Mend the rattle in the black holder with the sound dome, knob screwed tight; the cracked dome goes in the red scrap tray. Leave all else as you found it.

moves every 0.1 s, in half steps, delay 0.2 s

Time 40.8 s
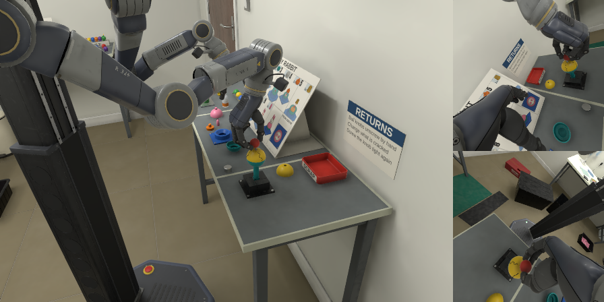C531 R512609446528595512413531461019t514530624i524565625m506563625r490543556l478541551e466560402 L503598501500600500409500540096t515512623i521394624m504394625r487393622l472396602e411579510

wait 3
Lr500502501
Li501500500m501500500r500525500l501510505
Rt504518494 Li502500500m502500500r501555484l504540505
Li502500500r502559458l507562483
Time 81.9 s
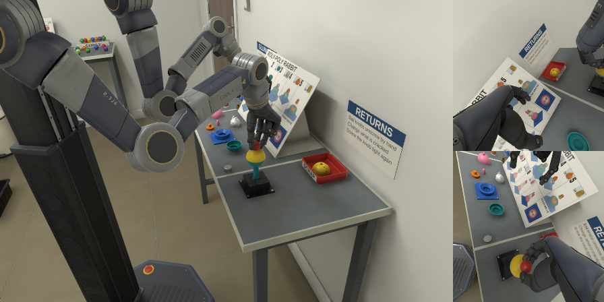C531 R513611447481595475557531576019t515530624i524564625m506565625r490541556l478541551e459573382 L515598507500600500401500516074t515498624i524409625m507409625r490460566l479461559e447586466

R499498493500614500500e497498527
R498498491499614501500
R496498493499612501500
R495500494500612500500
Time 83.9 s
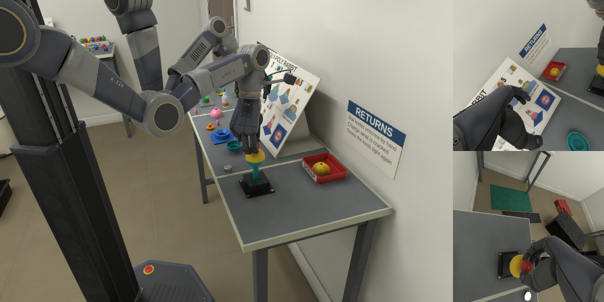C531 R513611446510595529469531410021t516529624i524565625m506565625r490543556l478541551e458566408 L515598507500600500401500516074t515498624i524409625m507409625r490460566l479461559e446586466

R504500499500384500500t500495500i500504500m500504500r500500503l500499501
R503498500500382500500r500499504l500498505
R501498501500382500500i499502500r500498507l500499504
R501500504500382500500r500499504l500499503
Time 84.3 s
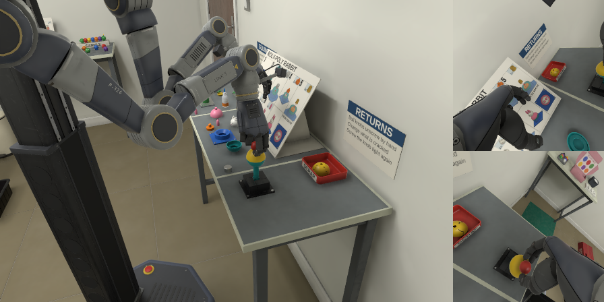C531 R513611446488595529536531412030t516524624i524569625m506570625r490543557l478541551e457571400 L515598507500600500401500516074t515498624i524409625m507409625r490460566l479461559e447586466

R500500506500382500500r499501503l501500502e501508453
R498498504500382500500r500500502
R498498504500384500500r500500502l500500502
R496500504501384499500l500500502
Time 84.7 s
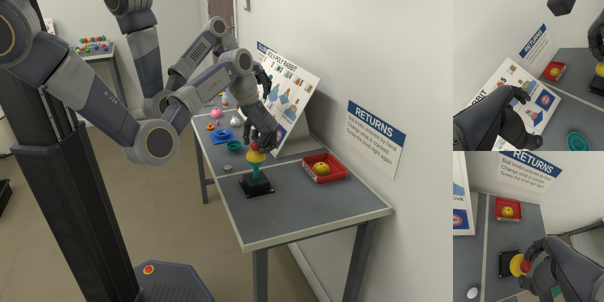C531 R513611447470595509591531472034t515522624i523571625m507571625r490541563l478540556e456574390 L515598507500600500401500516074t515498624i524409625m507409625r490460566l479461559e447586466

R496498504501382499500r500500502
R494498503500382500500r500499501
R493498501500382500500r500499501l501500501
R493498501501382499500
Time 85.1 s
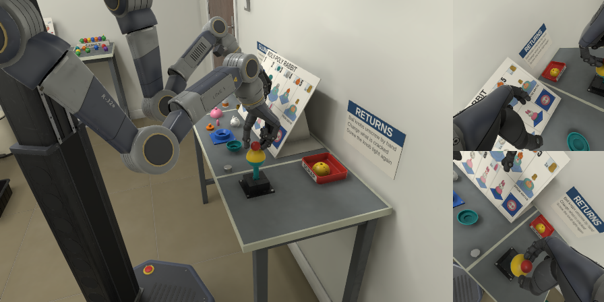C531 R513611447474595483579531552034t515522624i523571625m507571625r490541565l478540558e458573383 L515598507500600500401500516074t515498624i524409625m507409625r490460566l479461559e446586466

R492498500501382499500
R490498498500388500500
R493498498500410500500
R496498498500436500500
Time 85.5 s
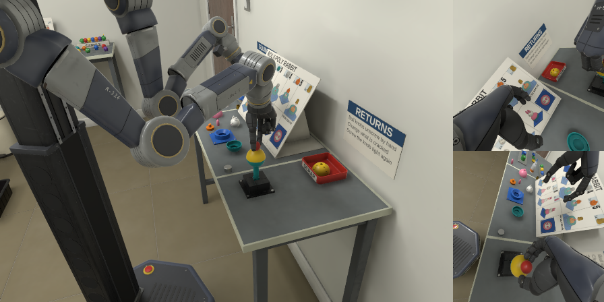C531 R513611447497595469510531594034t515522624i523571625m507571625r490540566l479540559e464568382 L515598507500600500401500516074t515498624i524409625m507409625r490460566l479461559e446586466

R496500498500466500500e515484502
hold
hold
hold
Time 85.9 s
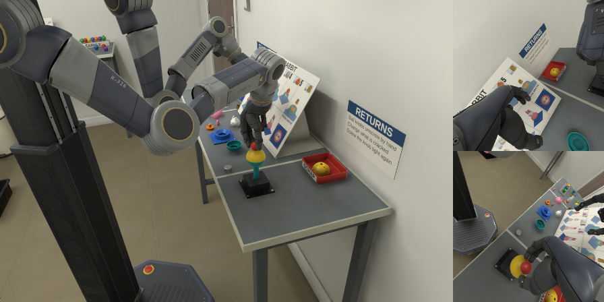C531 R513611447512595471465531588034t515522624i523571625m507571625r490540566l479540559e469563384 L515598507500600500401500516074t515498624i524409625m507409625r490460566l479461559e446586466

R499498499500502500500t499504500i500496500m500496500
R499498499500504500500t500505500
R499498499500506500500i500496500m500496500
R497498497500506500500t500504500i500496500m500496500
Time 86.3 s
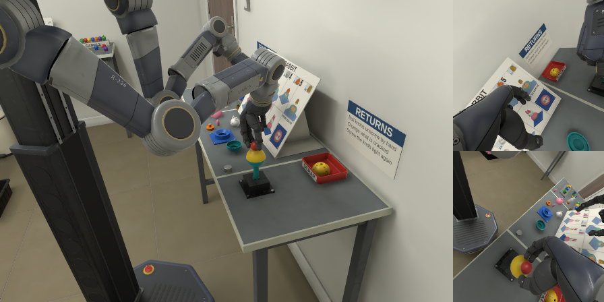C531 R513611447512595471463531588032t515523624i523570625m507570625r490540566l479540559e469563384 L515598507500600500401500516074t515498624i524409625m507409625r490460566l479461559e447586466

R497498497501506499500t500504500i500496500m500496500
R499500499501510499500t500501500i500496500m500499500
R499500499500528500500t500505499i500499500m500498499r500500499
R500500500500550500500t501512497i500497499m499495498r500500497l500500497
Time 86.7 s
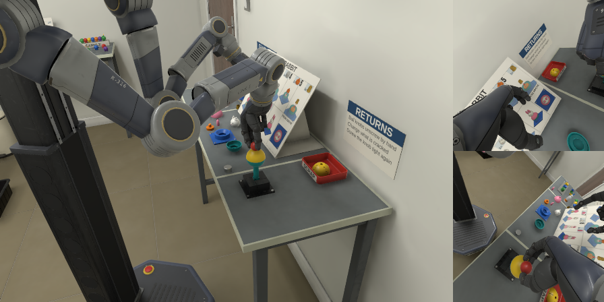C531 R513611447511595471467531589023t515528624i523565625m507566625r490540566l479540559e469564383 L515598507500600500401500516074t515498624i524409625m507409625r490460566l479461559e447586466

R501500499500580500500t502516495i499495498m499493497
R503498497500604500500t502514496r500500497
R503498497500614500500t502516496i499492498m500491497r500500497l501500498
R503498495500616500500t501514496l501501498
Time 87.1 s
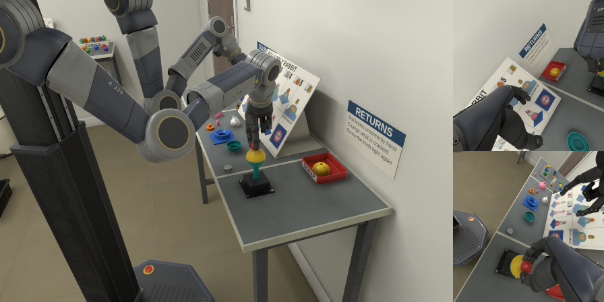C531 R513611447499595469502531595020t515530624i524564625m506565625r490540563l479540557e466567382 L515598507500600500401500516074t515498624i524409625m507409625r490460566l479461559e447586466

R503498495500616500500r500500497l500501498
R500500494500616500500i499493498r500500497l500500498
R500500494499616499500t501515495l500500498
R499500493499618499500t502517495i499492498m500490497r500501498l500501498
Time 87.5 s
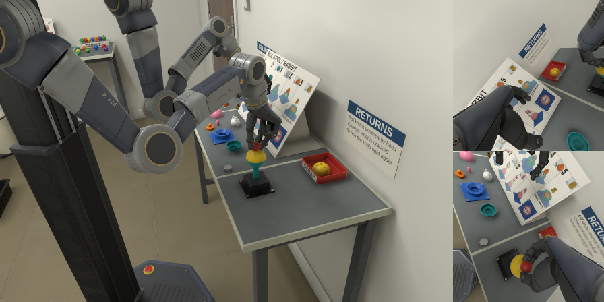C531 R513611447476595480573531560019t515530624i524563625m506565625r490540560l479540555e459573382 L515598507500600500401500516074t515498624i524409625m507409625r490460566l479461559e447586466

R496500493500618500500t502514496i499493498m500492497r500501498l500501498
R496500493500616500500t502516495m500491496e504490537
R496500493500616500500t502517494i498492497r499501499l500501499e509484540
R495500494500616500500t501514496i498494498m499492497
